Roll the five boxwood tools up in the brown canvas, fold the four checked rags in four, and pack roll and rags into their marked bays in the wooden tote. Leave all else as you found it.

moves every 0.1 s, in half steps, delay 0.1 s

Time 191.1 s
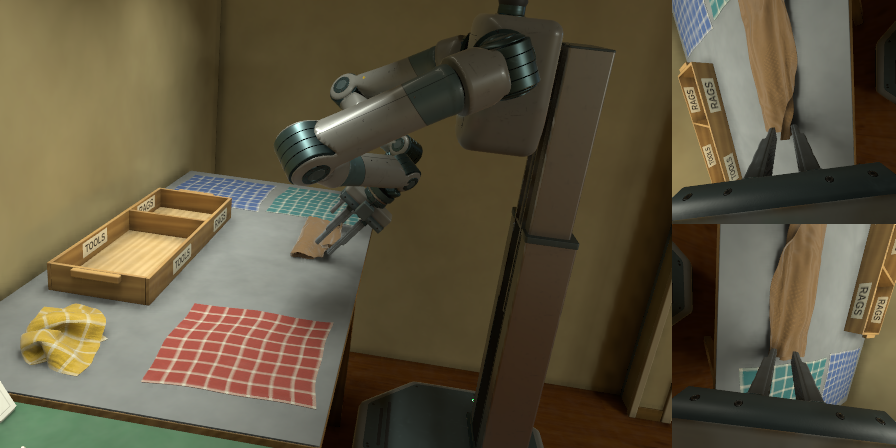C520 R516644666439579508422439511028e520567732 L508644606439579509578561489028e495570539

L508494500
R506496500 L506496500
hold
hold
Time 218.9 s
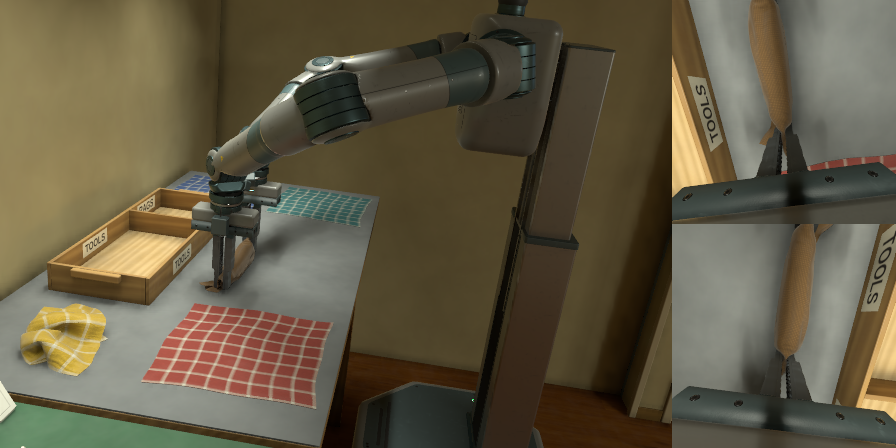C520 R463651605500600500401500513008e500550674 L455651553500600500599500486008e505540498

R501498501500500500504 L501498501500500500504
R501498501500500500513 L501498501500500500514
R503496503
R503494503500500500513 L501494501500500500512
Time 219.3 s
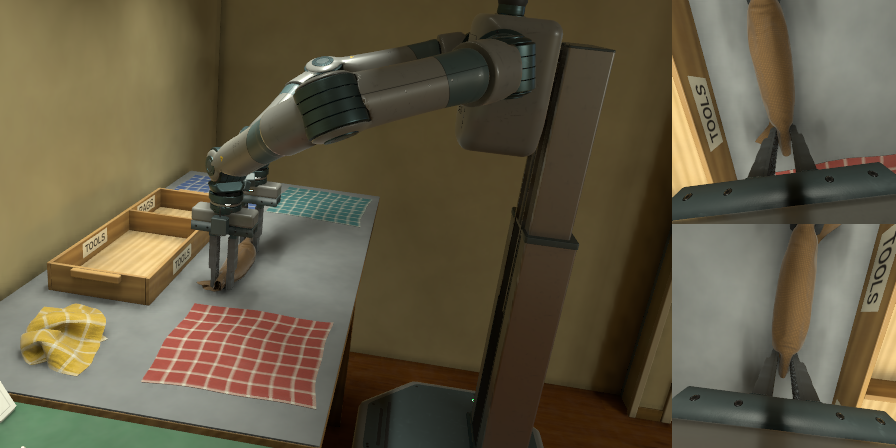C520 R463651604500600500401500513021e500550674 L455651553500600500599500486022e505540498

hold
R501494501500500500511 L503492503500500500511
R501492501 L503490503
R501486501 L501486501
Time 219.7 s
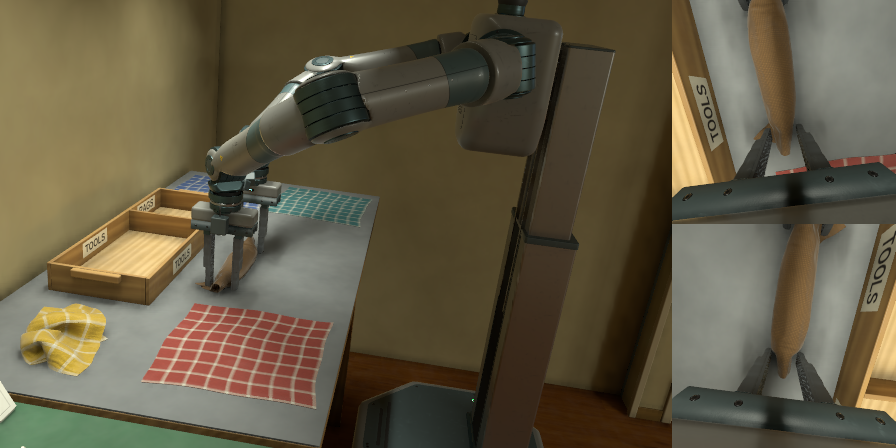C520 R463650605500600500401500513045e500550674 L455650553500600500599500486045e505540498

R501466501 L501466501
R503438503e490462507 L503438500
R507414510e486442523 L507414510
R516402521e485430539 L515402519
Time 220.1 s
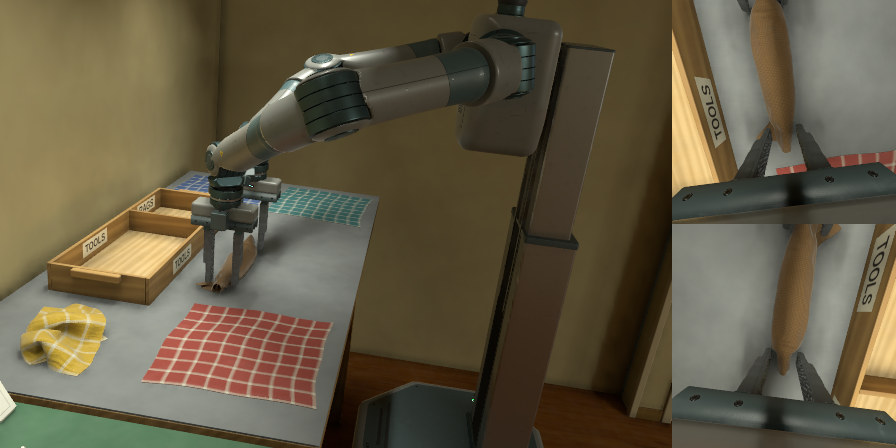C520 R463648605500600500401500513045e500548675 L455648553500600500599500486045e505538497

R529410547 L529410542
R546428574500500500497 L543428565499500499497
R558448599 L557448585e477478527
R566462613 L565462597e468484539
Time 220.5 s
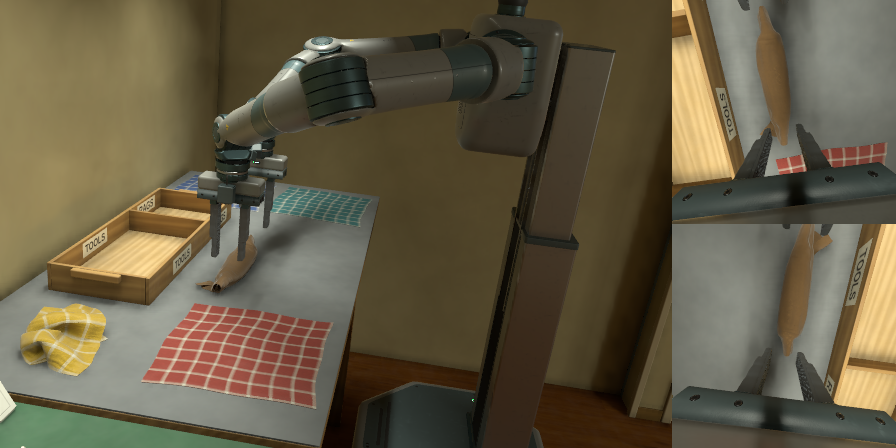C520 R465634608499600500401499513045e497537684 L457635556500600501599500486045e506532495

R571468620 L568466603500500500500
R574472620 L570470603
R574472620 L572470604
R575472618e531470618 L572472604
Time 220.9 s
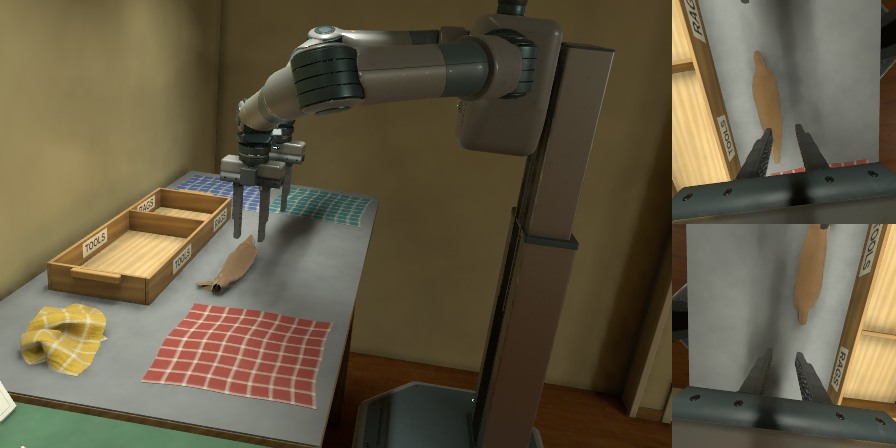C520 R475628626499600500401499513042e499531703 L467628572500600500599500486042e501530500

R569474613500500497497 L568474600500500500497
R562476603 L560476590500500500497
R549482579 L547480570
R531488549 Le481494534
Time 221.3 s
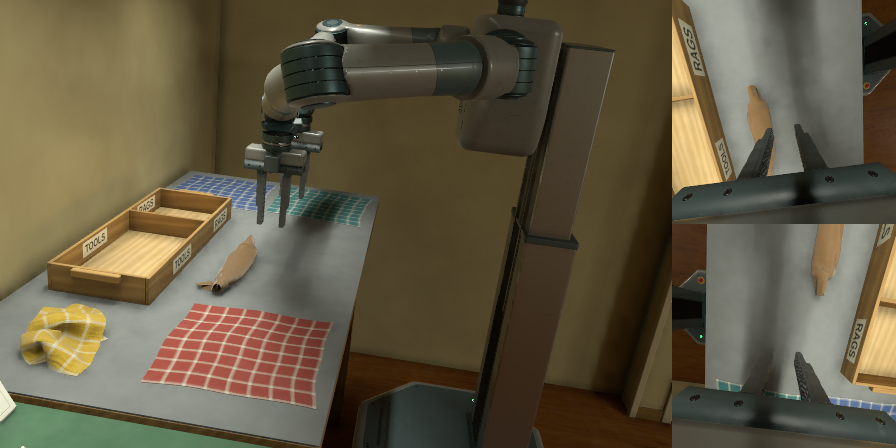C520 R484624641499600500401499513039e504527721 L476625585500600500599500486039e496530509

hold
hold
R504498501 L503498503
hold
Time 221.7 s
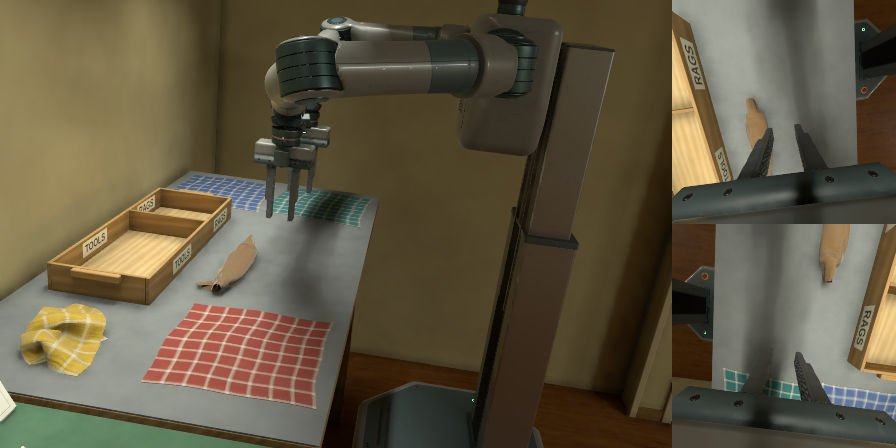C520 R489623649500600500401500513039e507526727 L481623592500600500599500486039e494529513

hold
hold
hold
hold
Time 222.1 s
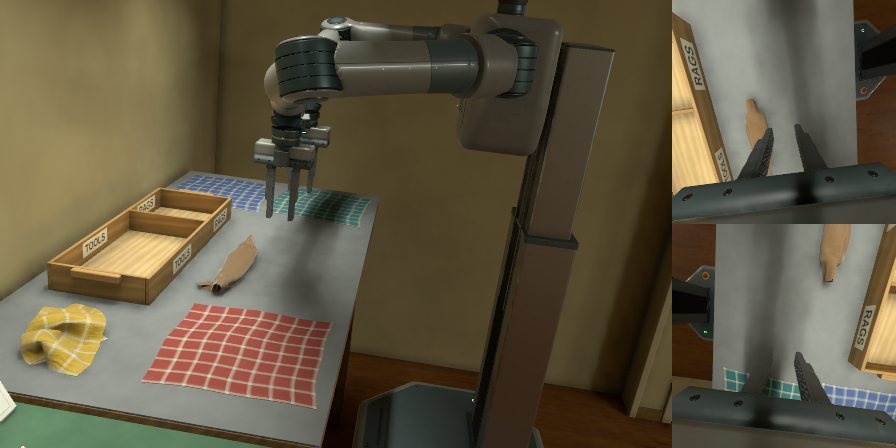C520 R489623649500600500401500513039e507526727 L481623592500600500599500486039e494529513

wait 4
B500499500
B500490500
L503498503 B500475500
B500459500
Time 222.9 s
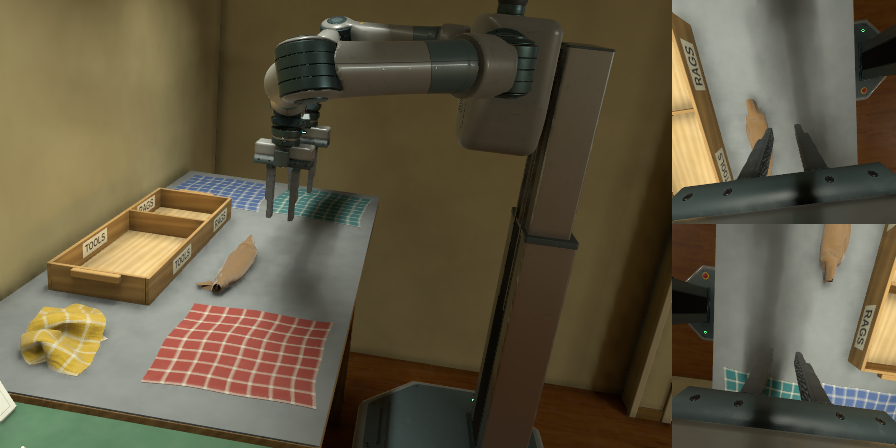C520 R489623650500600500401500513039e507526728 L481623593500600500599500486039e494529514

B500448500
B500442500
B500442500
B500448500
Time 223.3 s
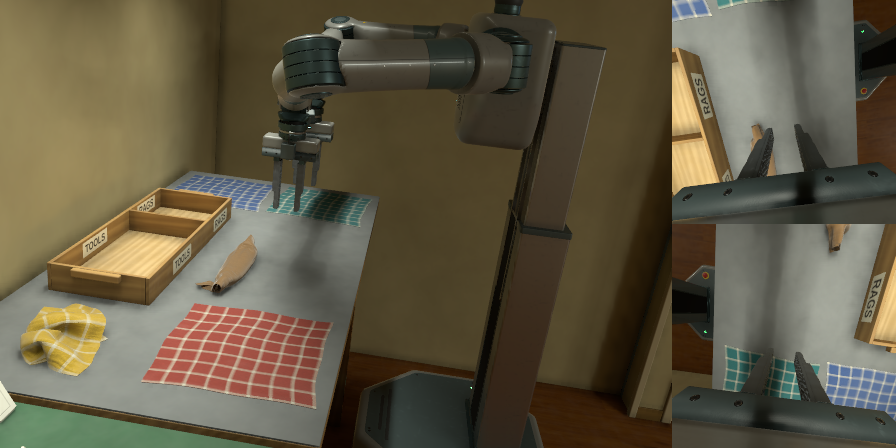C520 R492623670500600500401500513039e510526748 L484623614500600500599500486039e496529534

B500460500
B500476500
hold
hold
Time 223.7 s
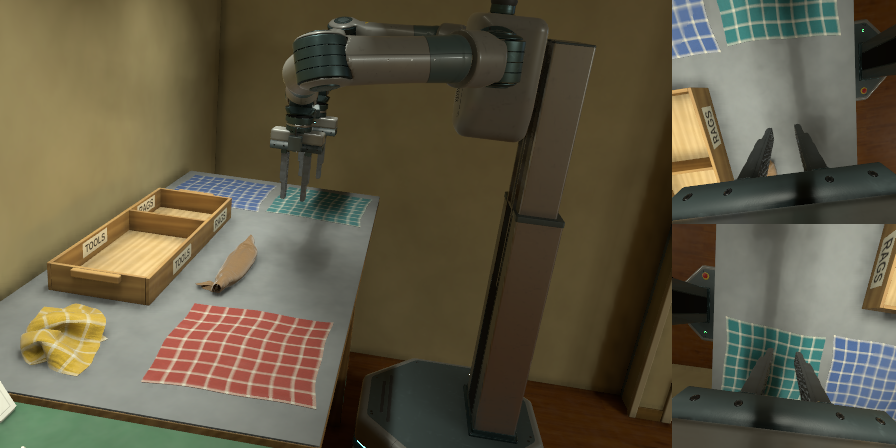C520 R494623688500600499401500513039e511526765 L486623631500600500599500486039e499529550

hold
hold
hold
hold
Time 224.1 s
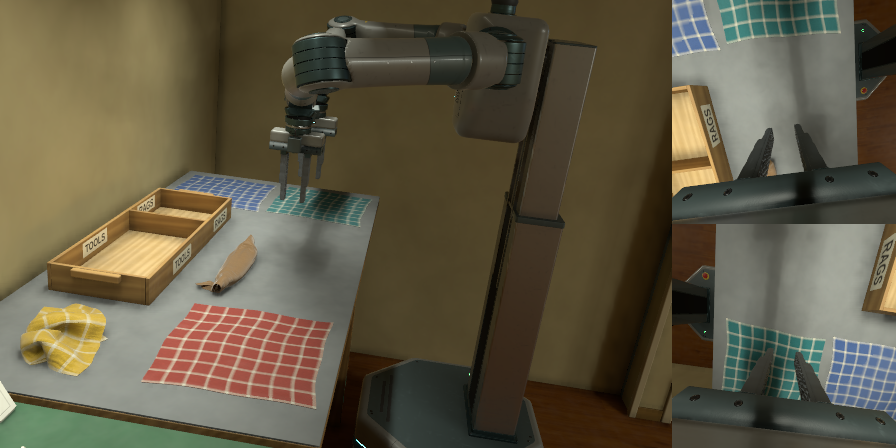C520 R494623686500600500401500513039e511526764 L486623629500600500599500486039e498529550

hold
hold
hold
hold
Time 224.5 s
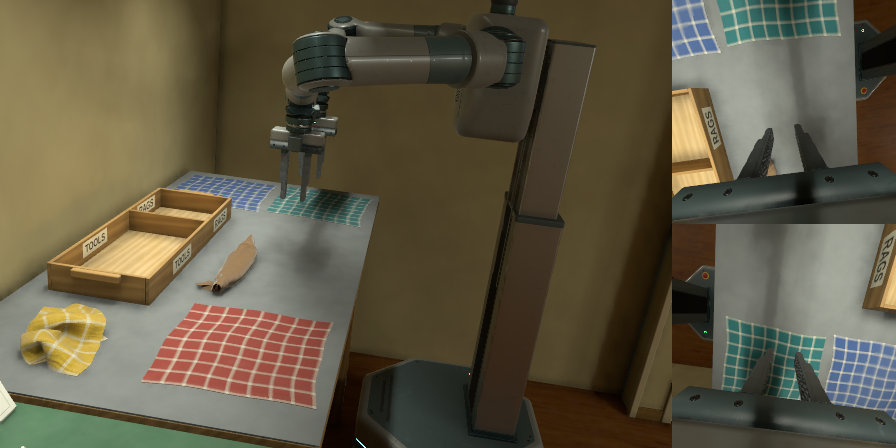C520 R494623687500600500401500513039e512526765 L486623631500600500599500486039e498529551

hold
hold
R509508525 L508506527
R517516552500502500500 L514516552500502500500
